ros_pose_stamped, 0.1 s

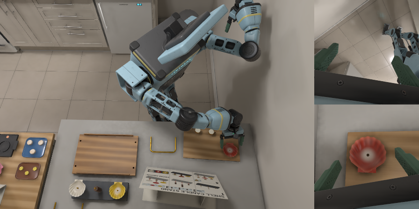R 604 -10 70, 45 -31 -84, -57 -82 0, 110. L 130 477 374, -1 0 -100, 0 -100 0, 110. Base. Camera 591 -582 1378, -34 30 -89, 69 73 -2
right_pose: {position: {x: 0.6044, y: -0.0096, z: 0.0696}, orientation: {x: 0.915, y: -0.285, z: 0.272, w: 0.086}}
right_gripper: {position: 0.1100}
left_pose: {position: {x: 0.1299, y: 0.4767, z: 0.3743}, orientation: {x: 1.000, y: -0.001, z: -0.006, w: 0.002}}
left_gripper: {position: 0.1100}
base: {forward: 0.0000, left: 0.0000, turn_left: 0.000}

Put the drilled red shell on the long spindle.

right_pose: {position: {x: 0.6141, y: -0.0158, z: 0.0476}, orientation: {x: 0.915, y: -0.285, z: 0.272, w: 0.086}}
left_pose: {position: {x: 0.1303, y: 0.4766, z: 0.3743}, orientation: {x: 1.000, y: -0.001, z: -0.006, w: 0.002}}
